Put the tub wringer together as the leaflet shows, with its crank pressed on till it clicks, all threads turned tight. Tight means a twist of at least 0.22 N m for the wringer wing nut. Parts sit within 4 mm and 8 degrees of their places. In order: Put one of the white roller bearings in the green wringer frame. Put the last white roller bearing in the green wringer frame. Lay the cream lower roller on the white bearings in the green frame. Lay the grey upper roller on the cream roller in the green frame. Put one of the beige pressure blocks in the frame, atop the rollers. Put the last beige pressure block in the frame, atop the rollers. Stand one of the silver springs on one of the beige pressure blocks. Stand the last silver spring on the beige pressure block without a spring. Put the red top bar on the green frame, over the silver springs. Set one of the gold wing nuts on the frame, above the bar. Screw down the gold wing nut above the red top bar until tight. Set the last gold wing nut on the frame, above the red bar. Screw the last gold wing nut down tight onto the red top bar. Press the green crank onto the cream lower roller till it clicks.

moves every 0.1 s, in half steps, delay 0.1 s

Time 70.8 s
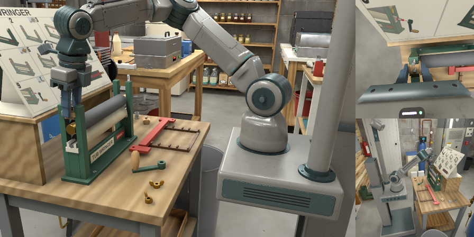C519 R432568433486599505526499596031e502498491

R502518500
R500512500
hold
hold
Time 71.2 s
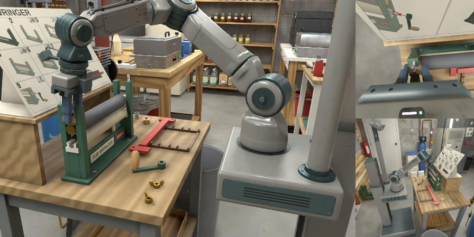C519 R433570433486599505526499596031e502499492

R500500500
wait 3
R500500500500500500512
hold
hold
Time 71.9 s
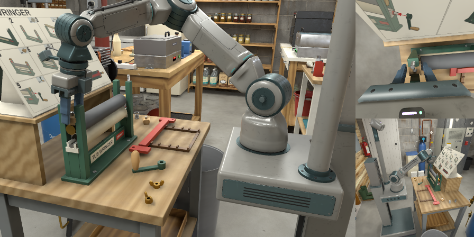C519 R433570433486599505526499596043e502499492

hold
R500490500
R500466500
R500434500500500500507
R500402500
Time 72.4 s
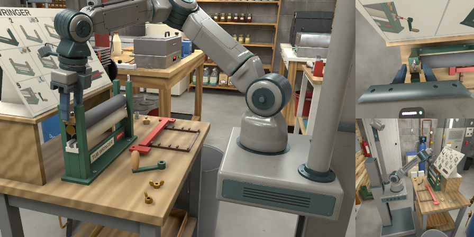C519 R432566433486599505526499596046e502498491

R505390516500504500500
R518404553500514498500
R529434594500524496500e557468544
R537470624498534496500e567476564
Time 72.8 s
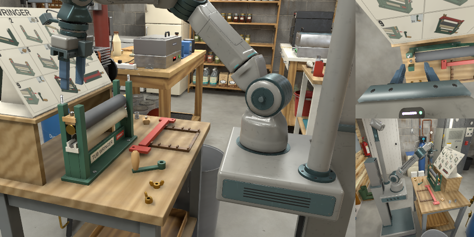C519 R435546439487599506532499595050e508491491

R539496634498538496500
R542508637498538496500
R542508635498538494500
R542510637498538494500
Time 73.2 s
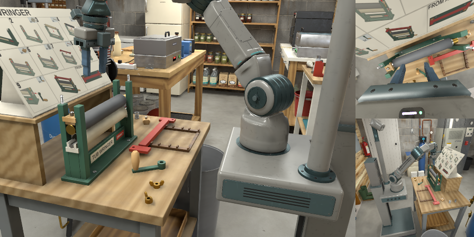C519 R443545466491599506555500583050e523487504

R542510637498538496500
R542508635498538496500e565498548
R542508635496538496500
R540512636496538496500
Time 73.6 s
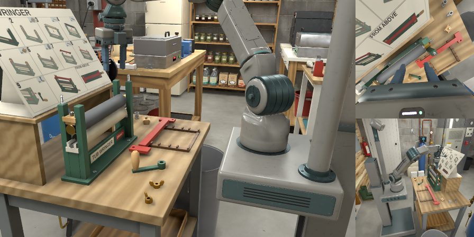C519 R453547497496600505578500563050e540485516

R540516636496540496500
R539524632496542498500
R537538630496544498500
R537554624496548498500
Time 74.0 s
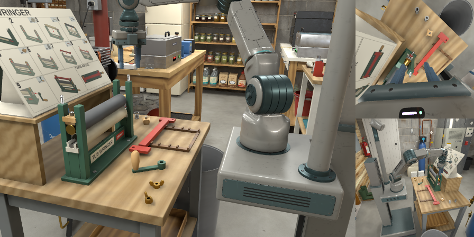C519 R461552524499600503593500538050e549488523

R534572612496544498500e521536543
R529592598496530498500
R524608583498514500500
R516622563
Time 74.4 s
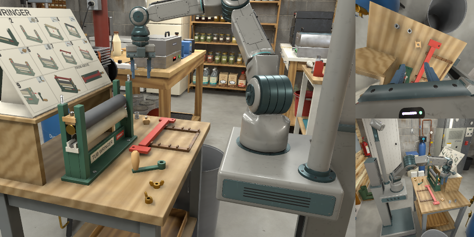C519 R467570545500600500599500516050e553496532

R513626541
R508622524
R503604512
R500576502
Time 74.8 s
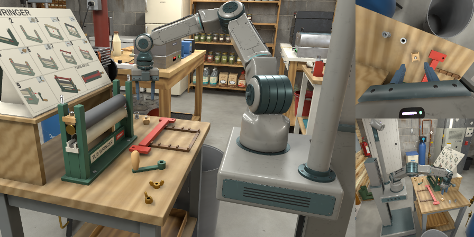C519 R469594551500600500599500516050e551507539

R500548500
R500522498
R500506500
hold
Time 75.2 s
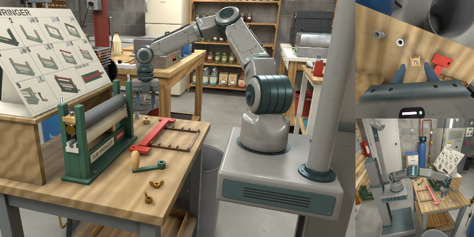C519 R469601551500600500599500516050e550509540

hold
hold
R504526494
R505552490500502498500
R505568492
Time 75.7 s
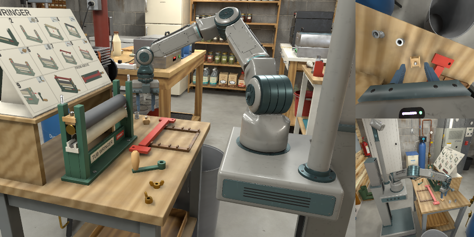C519 R470604550500600500599500516050e550510541

R502558498500500500500
R500536498
hold
hold
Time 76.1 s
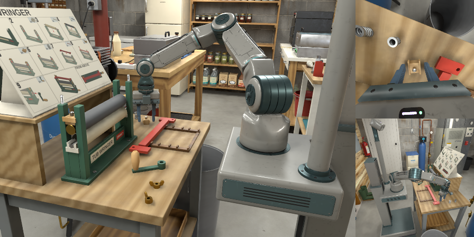C519 R470614549500600500599500516050e548515543

R502500500500500500477
hold
R500500500
hold
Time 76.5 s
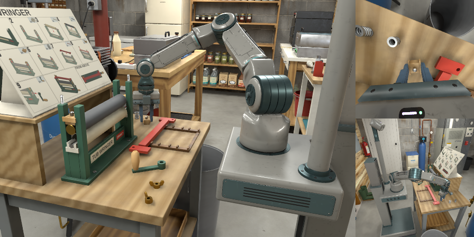C519 R470614549500600500599500516031e548515543

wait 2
R500474500500492500500
R500444498500482500500
R497412492500464500500
R495396482500452500500
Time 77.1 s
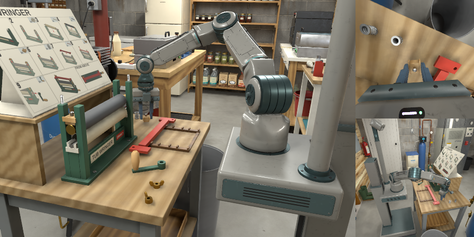C519 R470606549500600500597500524031e550511541

R485386463502444500500
R478384441500444498500
R471388426500448498500
R468394422500452498500
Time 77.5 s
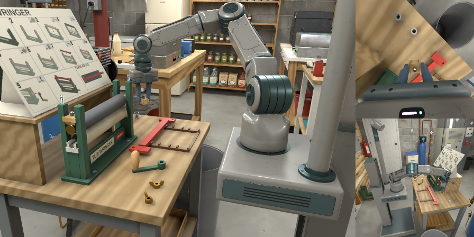C519 R467586542500600501584500555031e552504538

R468396420500454500500e480470471
R468396418500454500500e476474472
R470396418500454500500e472476470
R470398420502452500500
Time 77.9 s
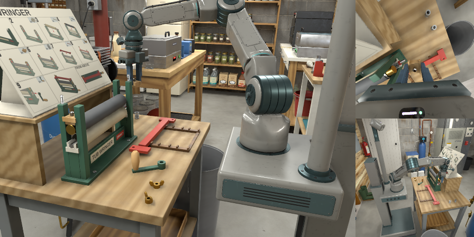C519 R460562524500600501558499582031e546496530

R470408422500452500500
R471428428500454500500
R481476451500470500500
R490518475
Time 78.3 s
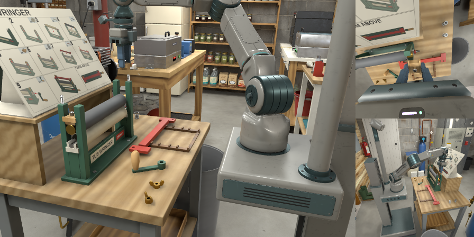C519 R454545509500600501528499596031e540493524

R495528492
R498514498
hold
hold
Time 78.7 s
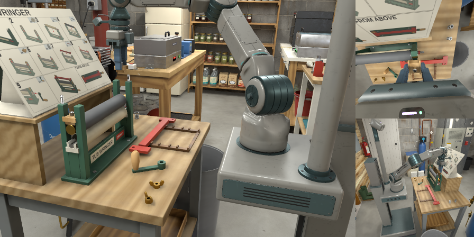C519 R453549507500600501526499596031e539494525

hold
hold
R502516502498500498500
R502530502
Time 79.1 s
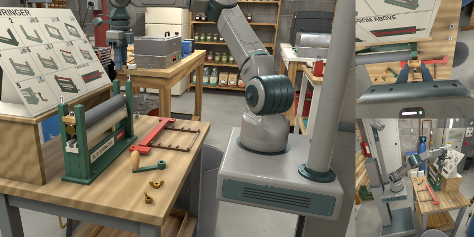C519 R453550507500600501526499596031e539494525

R502536502
R500530500
R500528500
R500530500
